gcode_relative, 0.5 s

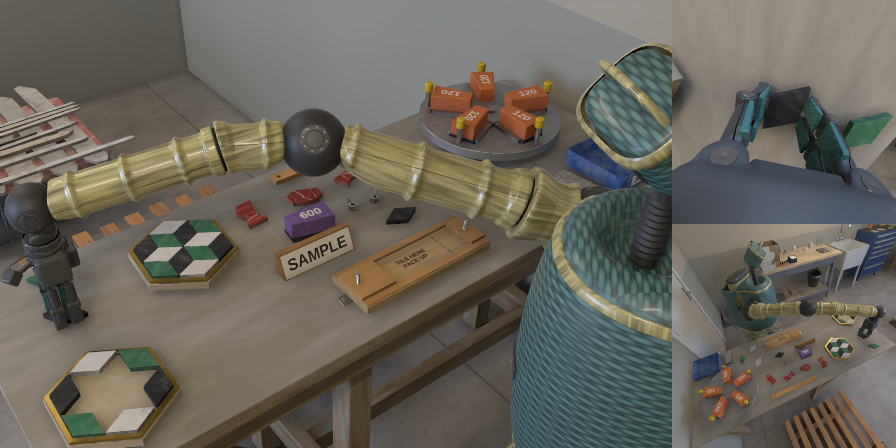R 1014 -31 24, -1 0 -100, 68 -73 -1, 46. Base. Camera 341 913 1039, 13 -78 -62, -99 -17 0

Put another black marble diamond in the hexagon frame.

G91 G1 X0.5 Y-0.2 Z14.4 A0.0 B0.0 C0.0 S36.9
